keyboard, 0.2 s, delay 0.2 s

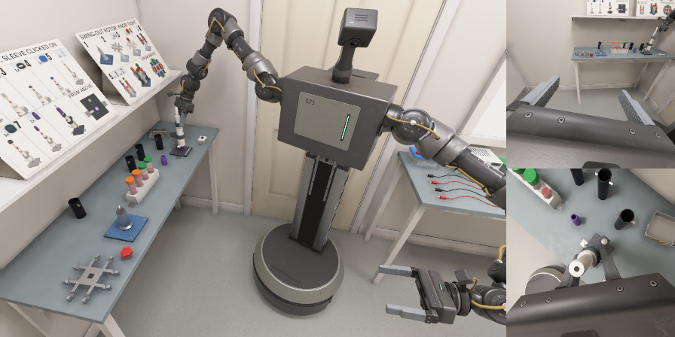R -355 647 1208, -31 91 -28, -66 0 75, 35. L 351 597 321, -95 20 26, 30 21 93, 110. Base. Camera 828, 3 61 79, 100 -4 0

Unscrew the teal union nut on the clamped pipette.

R> a1 q13 x35
